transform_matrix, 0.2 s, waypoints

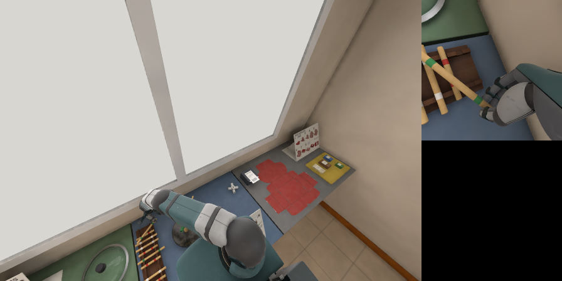R 521 315 77, -41 -22 -88, 77 44 -47, 7, tips 15 35 124, 24 58 125, 7 57 125. Base. Camera 14 133 1166, 65 -35 -67, -48 -88 0
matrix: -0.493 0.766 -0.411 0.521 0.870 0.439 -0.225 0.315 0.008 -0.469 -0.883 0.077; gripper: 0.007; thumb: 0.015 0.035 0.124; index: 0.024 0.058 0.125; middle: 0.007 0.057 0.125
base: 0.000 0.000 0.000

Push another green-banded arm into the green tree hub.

matrix: -0.749 0.589 -0.304 0.520 0.662 0.640 -0.391 0.312 -0.036 -0.494 -0.869 0.095; gripper: 0.000; thumb: 0.016 0.046 0.121; index: 0.023 0.052 0.124; middle: 0.006 0.052 0.123
